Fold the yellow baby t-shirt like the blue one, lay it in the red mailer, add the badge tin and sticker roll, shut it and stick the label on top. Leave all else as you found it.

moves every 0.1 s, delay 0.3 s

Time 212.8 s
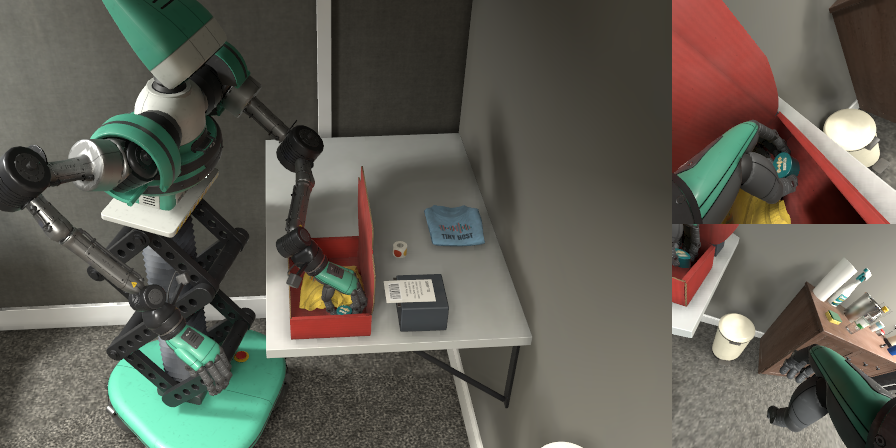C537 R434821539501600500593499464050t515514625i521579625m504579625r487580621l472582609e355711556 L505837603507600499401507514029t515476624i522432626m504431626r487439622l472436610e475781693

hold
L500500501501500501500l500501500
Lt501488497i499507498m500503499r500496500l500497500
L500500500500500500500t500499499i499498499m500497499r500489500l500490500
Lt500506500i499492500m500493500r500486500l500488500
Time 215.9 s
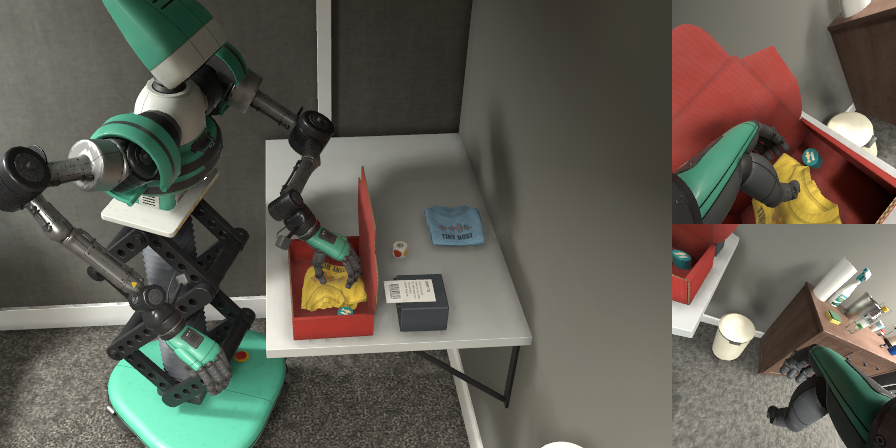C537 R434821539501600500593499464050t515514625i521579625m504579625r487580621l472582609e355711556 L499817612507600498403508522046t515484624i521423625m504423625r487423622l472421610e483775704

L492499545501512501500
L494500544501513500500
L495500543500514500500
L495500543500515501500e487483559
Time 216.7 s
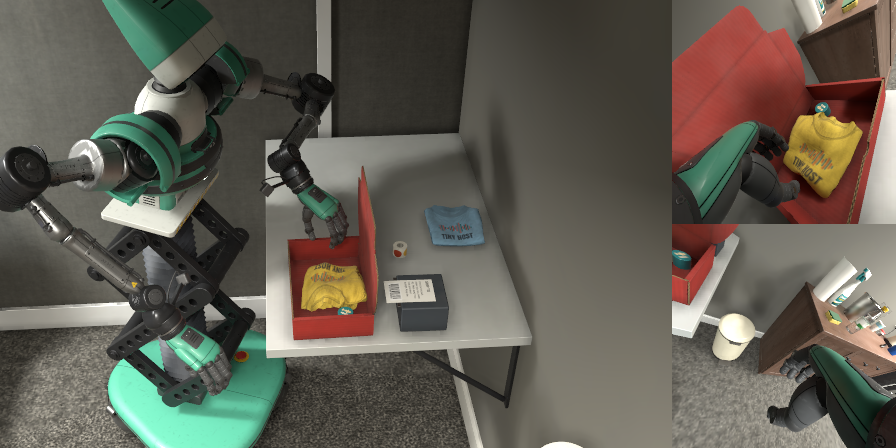C537 R434821539501600500593499464050t515514625i521579625m504579625r487580621l472582609e355711556 L491815647506600496416507554046t515484624i521423625m504423625r487423622l472421610e481770747

L498500544500512500500
L501501546500511501500
L505502547500510501500
L509502545500509500500
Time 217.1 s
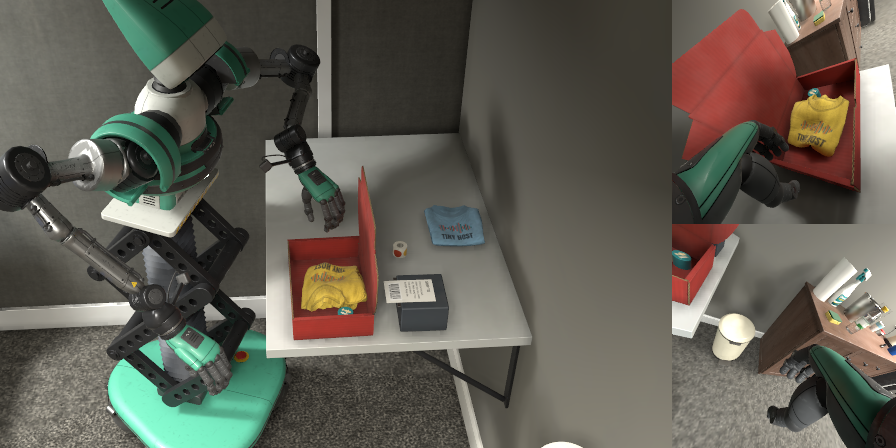C537 R434821539501600500593499464050t515514625i521579625m504579625r487580621l472582609e355711556 L489815665505600495429507570046t515484624i521423625m504423625r487423622l472421610e470760770

L512502542500509500500
L516502536500509500500
L521502531500510500500
L529503526499510500500
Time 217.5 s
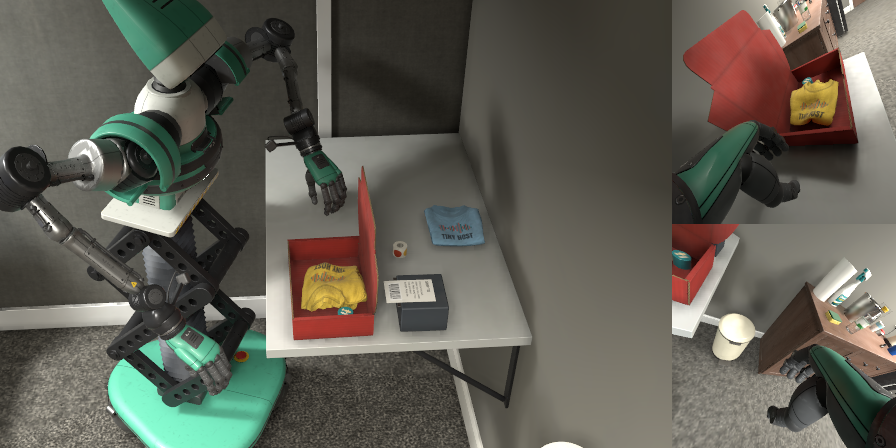C537 R434821539501600500593499464050t515514625i521579625m504579625r487580621l472582609e355711556 L490815683504600495440507580046t515484624i521423625m504423625r487423622l472421610e452748785

L537503524499510500500
L541503519499510500500
L543503514499511499500
L544503505499512499500
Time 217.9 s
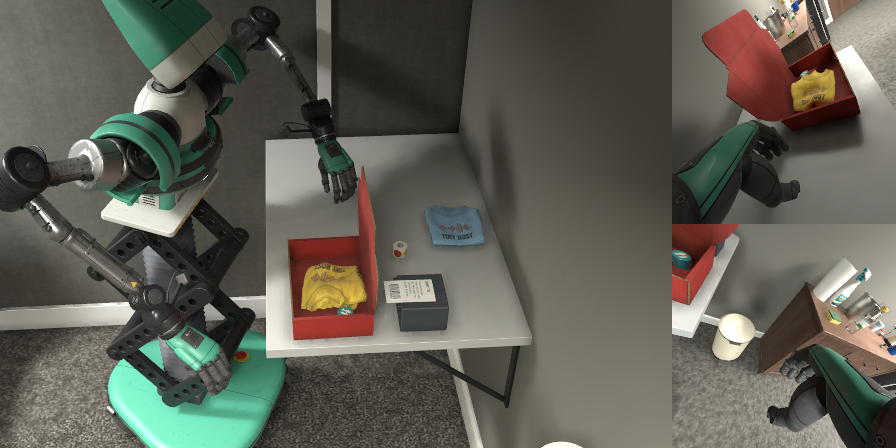C537 R434821539501600500593499464050t515514625i521579625m504579625r487580621l472582609e355711556 L501816698503600493453508588046t515484624i521423625m504423625r487423622l472421610e445743788

L544504496500512499500
L543504486500512500500
L541505479499512500500e539516471
L533505475499511499500
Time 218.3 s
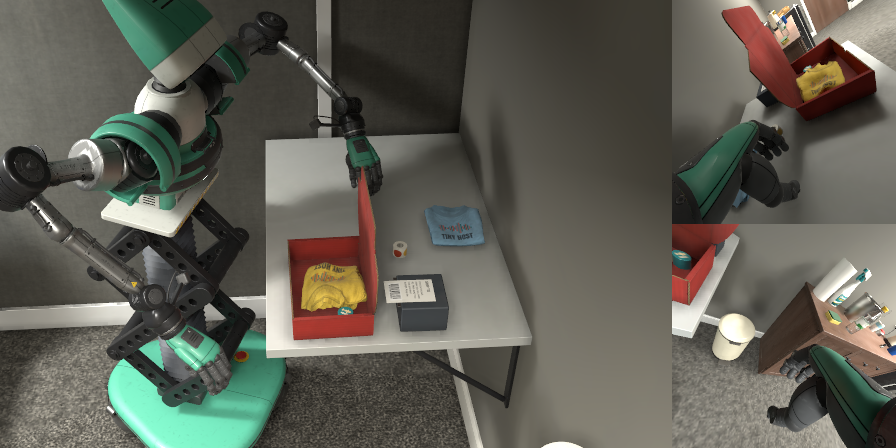C537 R434821539501600500593499464050t515514625i521579625m504579625r487580621l472582609e355711556 L518818703503600491467509594046t515484624i521423625m504423625r487423622l472421610e455748783

L525505473500509499500
L516506471500506499500
L512506470500504499500
L509507471500503499500
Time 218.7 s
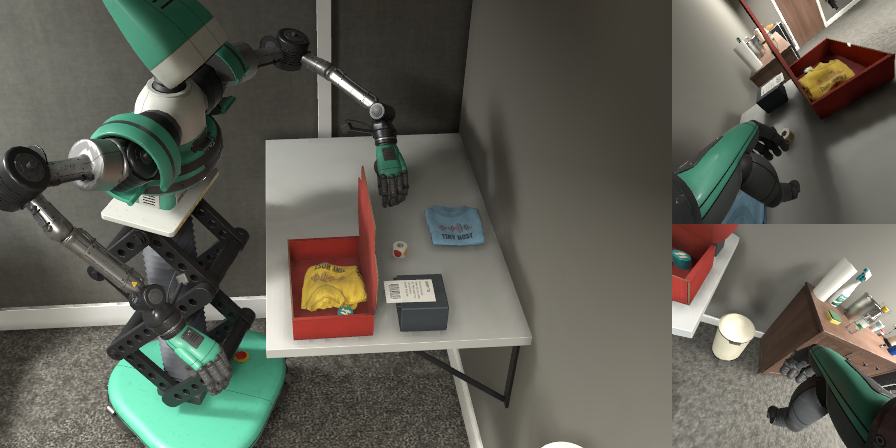C537 R434821539501600500593499464050t515514625i521579625m504579625r487580621l472582609e354711556 L532819695501599490481510598046t515484624i521423625m504423625r487423622l472421610e467753774

L508507471500503499500
L507506473
L505506474500502500500
L504505477500502500500
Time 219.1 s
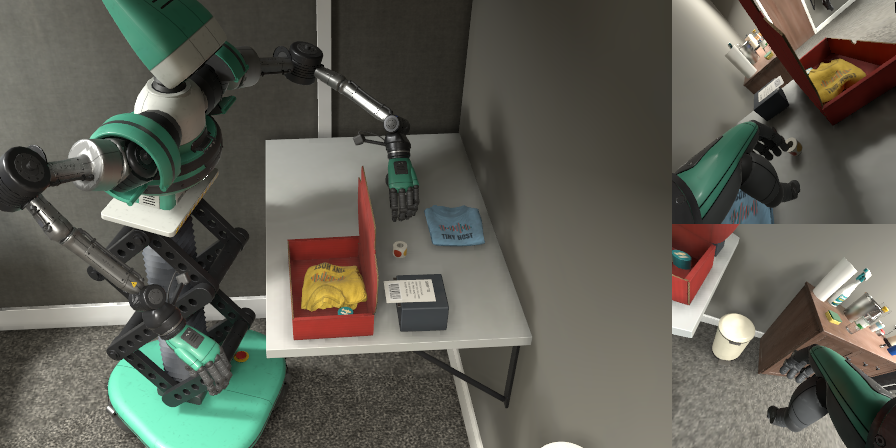C537 R434821539501600500593499464050t515514625i521579625m504579625r487580621l472582609e355711556 L538822683501599490488510599046t515484624i521423625m504423625r487423622l472421610e475758764

L503505480e509502484
L502504484500501499500e507500488
L501503488
L500501494500501500500
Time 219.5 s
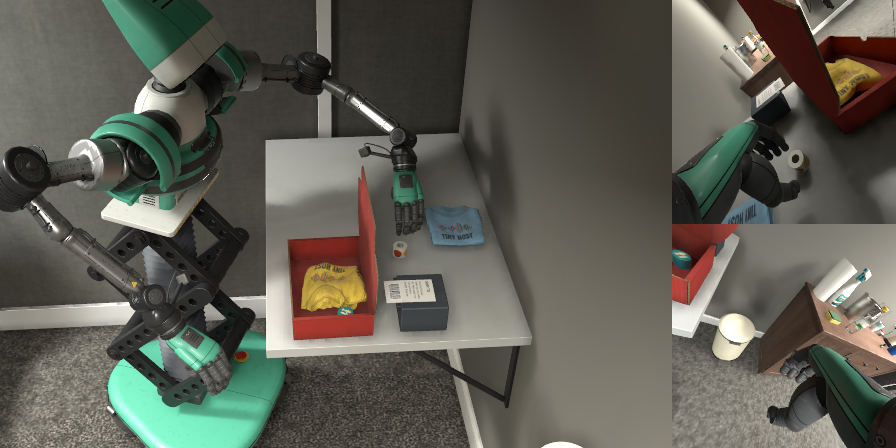C537 R434821539501600500593499464050t515514625i521579625m504579625r487580621l472582609e355711556 L541825672500599490492510599046t515484624i521423625m504423625r487423622l472421610e481761754

hold
hold
L500500500
Lt500503500i500497500m500497500r500497500l500497499
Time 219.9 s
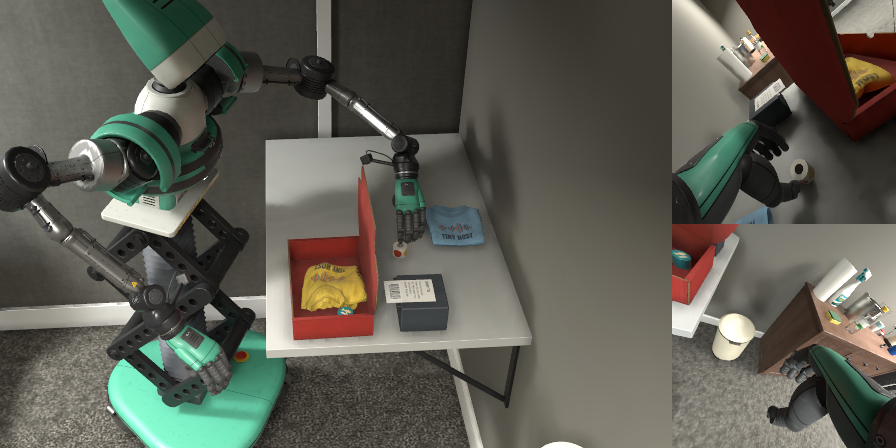C537 R434821539501600500593499464050t515514625i521579625m504579625r487580621l472582609e355711556 L541826668501600490493510599046t515484624i521423625m504423625r487423622l472421610e483761751

L500502499t500505500i500495500m500495500r500494500l500494499
L500504498i500495500m500495500l500495500
L500508497
L500510497499500499500
L499512498
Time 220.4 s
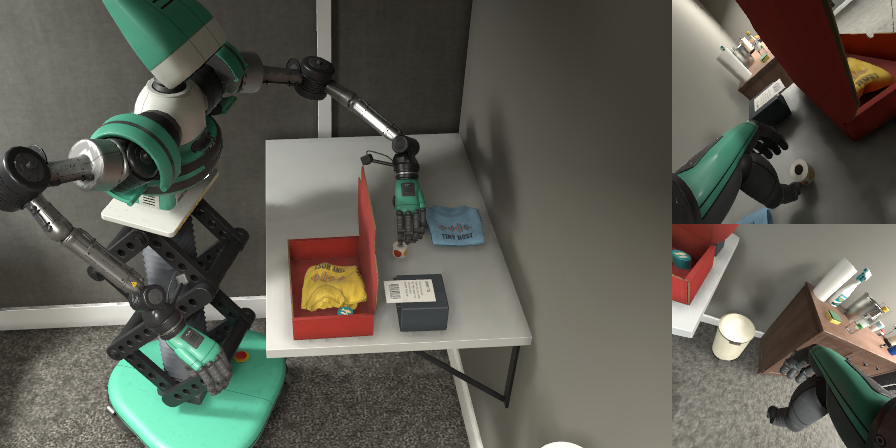C537 R434821539501600500593499464050t515514625i521579625m504579625r487580621l472582609e355711556 L541827667500599490493510599054t515488624i521419625m504419625r487418622l472415609e483762751

L499512499
L500512500
L500512500
L500511500
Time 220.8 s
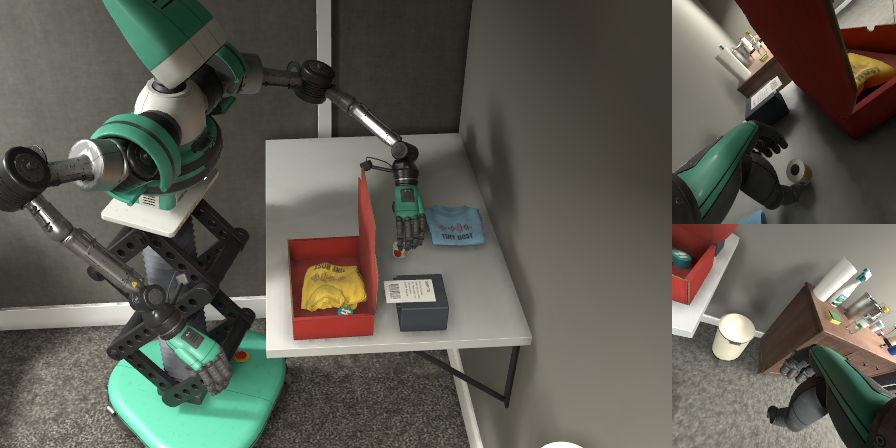C537 R434821539501600500593499464050t515514625i521579625m504579625r487580621l472582609e355711556 L541831666501599489493511599056t515488624i521418625m504418625r487417622l472415609e483763750

L500511500
L499509500
L499507500
L500503500
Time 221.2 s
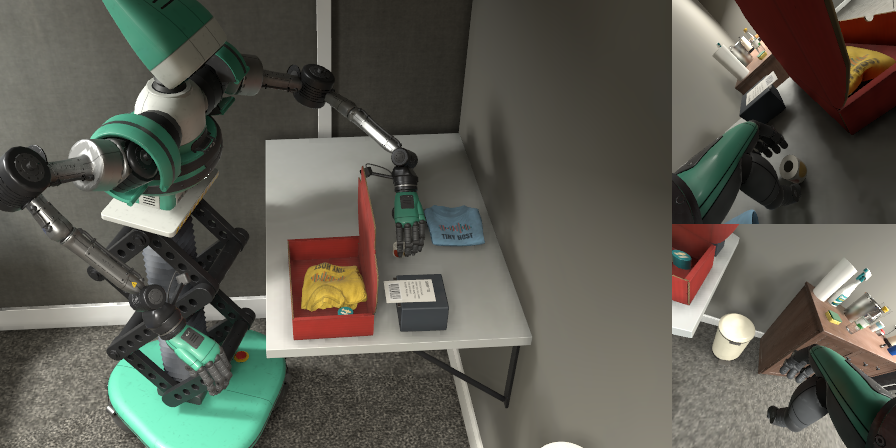C537 R434821539501600500593499464050t515514625i521579625m504579625r487580621l472582609e355711556 L541836666501599489493511599056t515488624i521418625m504418625r487417622l472415609e482766748

hold
hold
hold
Lt500494500i500505500m500505500r500505500l500504500
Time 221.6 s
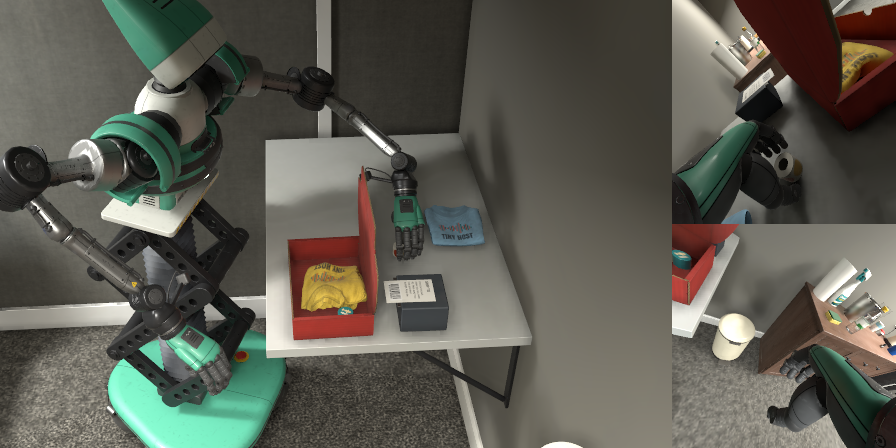C537 R434821539501600500593499464050t515514625i521579625m504579625r487580621l472582609e355711556 L541838666501599489493511599056t515488624i521418625m504418625r487417622l472415609e482767747

hold
Lt500494500i500505500m500505500r500505500l500504500
Lt500496500i500505500m500505500r500505500l500504500
Lt500496500i500505500m500505500r500505500l500504500
Li500505500m500505500r500505500l500504500
Lt500496500i500505500m500505500r500505500l500504500
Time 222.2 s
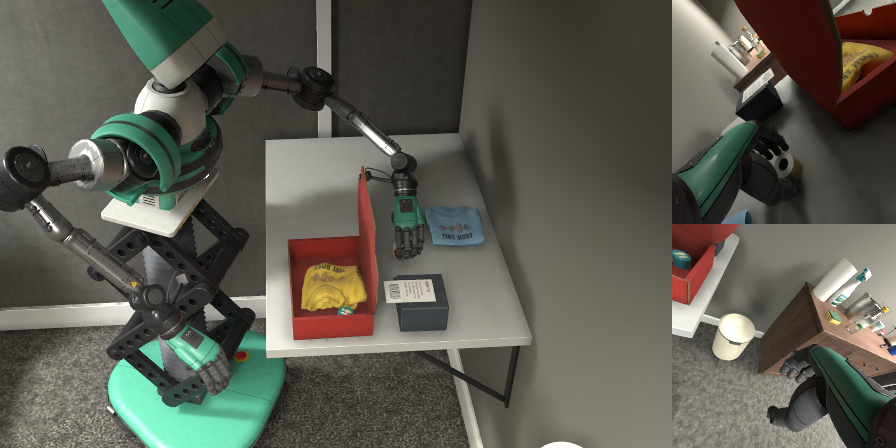C537 R434821539501600500593499464050t515514625i521579625m504579625r487580621l472582609e355711556 L541838666501599489493511599043t515482624i521424626m504424625r487424622l472421609e482767747

Lt500496500i500505500m500505500r500505500l500504500
Lt500496500i500505500m500505500r500505500l500504500
Lt500496500i500506500m500505500r500505500l500505500
Lt500501500i500501500m500505500r500505500l500505500
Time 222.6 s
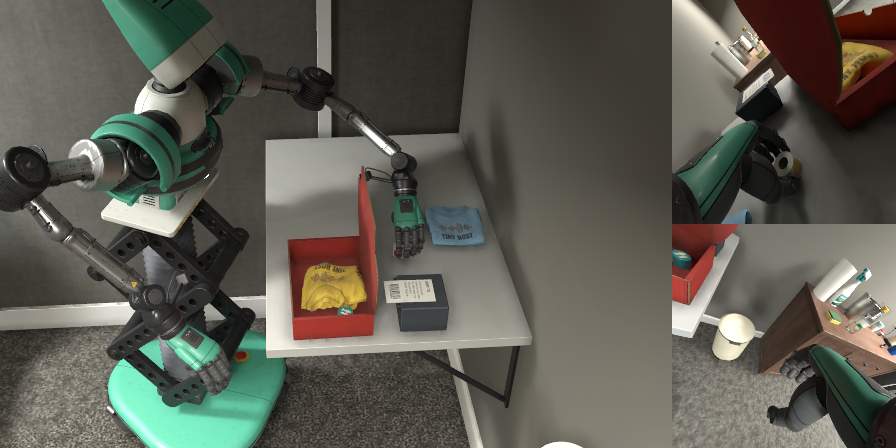C537 R434821539501600500593499464050t515514625i521579625m504579625r487580621l472582609e355711556 L541838666501599489493511599033t515478624i521430626m504430625r487429622l472425609e482767747

Lm500503500r500505500l500505500
Lt501493499i500504499m500500499r500505500l501507500
Lt501487497i500507498m500500499
Lm500501499
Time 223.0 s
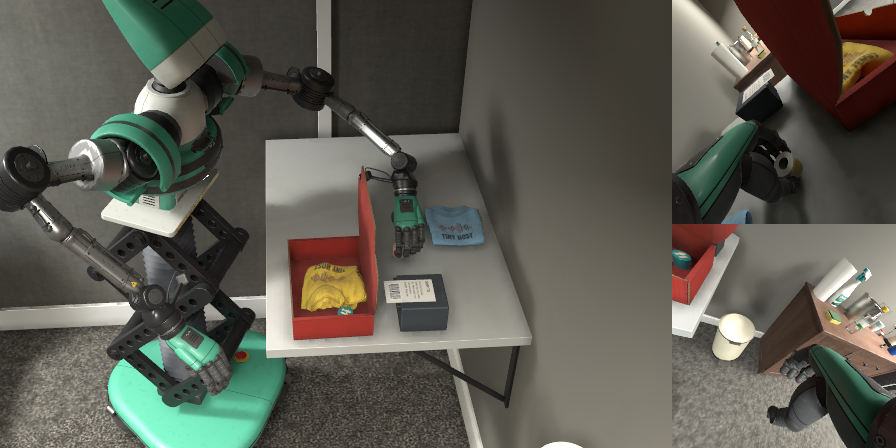C537 R434821539501600500593499464050t515514625i521579625m504579625r487580621l472582609e355711556 L541838666501599489493511599030t515479625i521432626m504435626r487436622l472431610e482767747

Lt501490498m500502499
Li499508498m500503499
hold
Lt501490498
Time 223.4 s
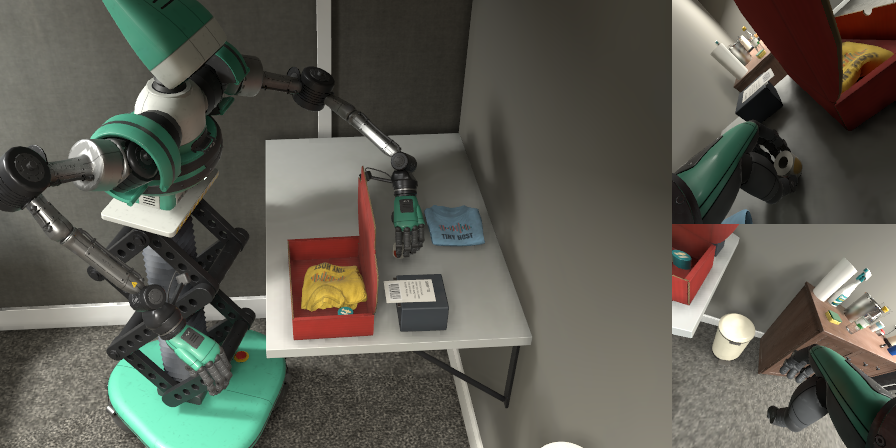C537 R434821539501600500593499464050t515514625i521579625m504579625r487580621l472582609e355711556 L541838666501599489493511599028t515476624i521432626m504434625r487440622l473437609e482767747

hold
Lt501489498
L500497500i500509498
L500492501
L500486502
L500482503500500501500t501488497
